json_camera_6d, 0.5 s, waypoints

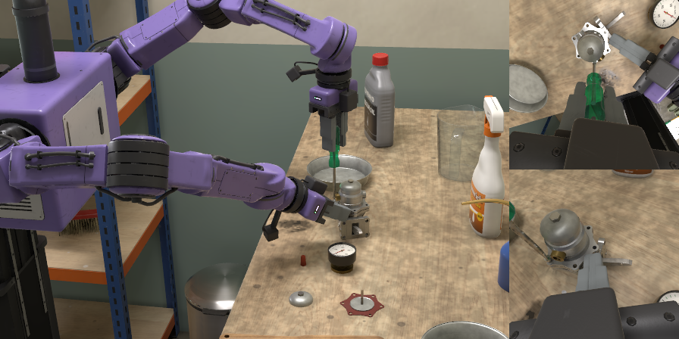R 174 87 1693, 76 27 59, 50 35 -79, 0. L 158 -55 1690, 5 90 43, -68 34 -64, 23. Camera 878, -4 -90 -43
{"right": {"position": [0.174, 0.087, 1.693], "rotation": [0.423, -0.897, -0.130, 0.497, 0.349, -0.794], "gripper": 0.000}, "left": {"position": [0.158, -0.055, 1.690], "rotation": [0.728, 0.266, -0.632, -0.684, 0.343, -0.643], "gripper": 0.023}}

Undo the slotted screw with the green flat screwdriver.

{"right": {"position": [0.175, 0.094, 1.696], "rotation": [0.431, -0.893, -0.130, 0.487, 0.351, -0.800], "gripper": 0.000}, "left": {"position": [0.160, -0.053, 1.691], "rotation": [0.881, -0.234, 0.412, 0.472, 0.363, -0.804], "gripper": 0.000}}
